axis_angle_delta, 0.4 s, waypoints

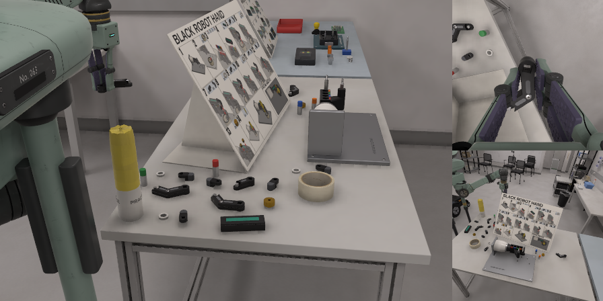R 707 0 240, 0 0 -100, 42 91 0, 20. Base. Camera -450 -434 609, 90 11 -43, 11 -99 -2

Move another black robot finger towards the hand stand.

position: 0.0 0.0 0.0; gripper: 0.0
base: -2.1 -7.0 2.8
